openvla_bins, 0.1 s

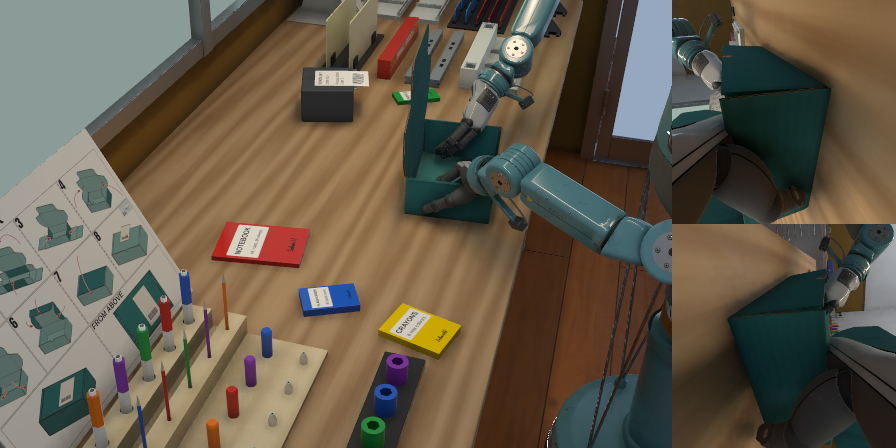R 219 -155 1797, -64 60 48, -22 46 -86, 39, tips 15 20 124, 21 74 125, 4 74 125. L 168 -37 1614, -73 47 49, -20 54 -82, 4, tips 15 -31 124, 19 -50 125, 5 -51 125. Base. Camera 879, 1 -84 -55

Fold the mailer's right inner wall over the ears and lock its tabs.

128 128 128 133 130 127 103 128 128 128 128 128 128 128 128 128 128 128 128 128 128 128 0 128 128 128 128 128 128 128 128 128 128 128 128
